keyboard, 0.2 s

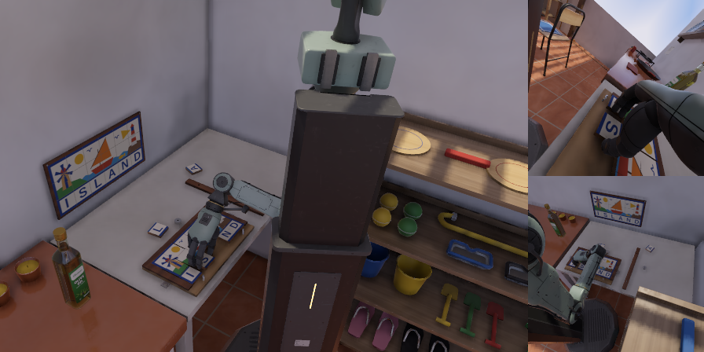R -120 1106 1021, -8 99 -15, -45 -17 -88, 61, tips 19 15 149, 31 95 150, 8 95 150, -14 52 67. Base. Camera 1145, 5 59 81, 100 -8 0

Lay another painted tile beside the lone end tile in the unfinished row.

> a5 r1 s9 k2 j1 z2 ring 0 -2 4
